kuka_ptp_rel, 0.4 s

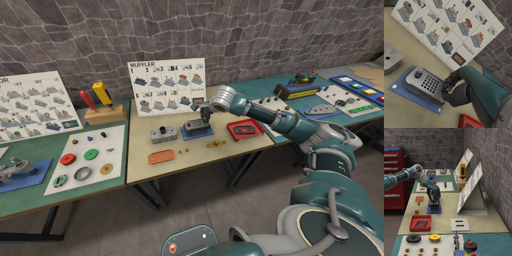R joints 59 61 -61 113 49 -73 51, 558 -220 82, 0 0 -100, 100 -2 0, 8, tips 14 35 124, 24 57 125, 6 58 125, -10 43 56, -22 41 52. Torso joints 689. Base. Head -16 49. Camera 128 -26 547, 63 -18 -75, -28 -96 0

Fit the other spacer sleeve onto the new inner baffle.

PTP_REL {A1 -0.46, A2 -0.06, A3 -0.18, A4 -0.14, A5 -0.47, A6 0.46, A7 0.16}
GRIP(0.0)
SET_thumb({thumb_x -1.0, thumb_y -4.6, thumb_z 1.5})
SET_index({index_x 0.7, index_y 3.7, index_z 1.3})
SET_middle({middle_x 0.0, middle_y 1.1, middle_z 0.5})
